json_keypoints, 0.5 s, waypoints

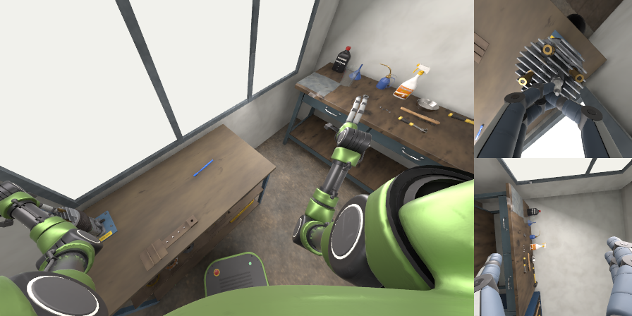R 548 -615 535, 77 -64 0, 0 0 100, 126, tips 0 -87 139, 12 86 140, -12 85 140. L 496 731 284, -3 -4 -100, 42 91 -5, 0, tips 0 -2 139, 12 -4 146, -12 2 142. Base. Camera 105 -17 1029, 56 -12 -82, -22 -98 0
{"right": {"points": [455.8, -537.8, 534.7, 547.8, -614.9, 461.7, 547.8, -614.8, 607.8], "thumb": [0.0, -86.9, 138.9], "index": [11.5, 85.6, 139.6], "middle": [-11.5, 85.4, 139.9]}, "left": {"points": [499.8, 735.3, 404.3, 500.4, 739.7, 284.0, 492.1, 721.6, 284.9], "thumb": [0.0, -2.4, 139.4], "index": [11.5, -4.5, 145.9], "middle": [-11.5, 1.8, 141.7]}, "base": [0.0, 0.0, 0.000]}

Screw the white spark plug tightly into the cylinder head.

{"right": {"points": [455.3, -535.9, 535.6, 547.5, -613.0, 463.1, 547.3, -612.7, 608.7], "thumb": [0.0, -86.8, 139.0], "index": [11.5, 86.6, 138.8], "middle": [-11.5, 85.5, 139.3]}, "left": {"points": [493.2, 738.2, 406.9, 490.4, 757.4, 286.9, 500.7, 720.1, 287.0], "thumb": [0.0, 18.6, 145.5], "index": [11.5, -18.0, 146.6], "middle": [-11.5, -16.2, 146.7]}, "base": [0.1, 0.5, 0.001]}
